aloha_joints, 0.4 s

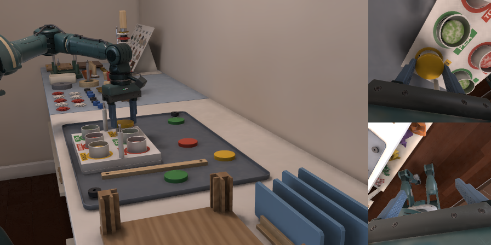R joints 121 50 -74 125 132 -108 85, 269 -175 296, -1 0 -100, 0 -100 0, 110. L joints 50 98 -54 116 93 -84 -15, 326 454 71, 1 0 -100, -57 -82 0, 59. Torso joints 255. Base. Camera 860 -733 448, -26 92 -29, 96 27 -2
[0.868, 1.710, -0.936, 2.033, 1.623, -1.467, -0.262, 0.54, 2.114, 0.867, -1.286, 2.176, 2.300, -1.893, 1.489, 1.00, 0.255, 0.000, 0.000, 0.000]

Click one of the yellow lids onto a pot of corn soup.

[0.869, 1.710, -0.935, 2.030, 1.629, -1.475, -0.266, 0.67, 2.114, 0.867, -1.286, 2.176, 2.300, -1.894, 1.489, 1.00, 0.255, 0.000, 0.000, 0.000]
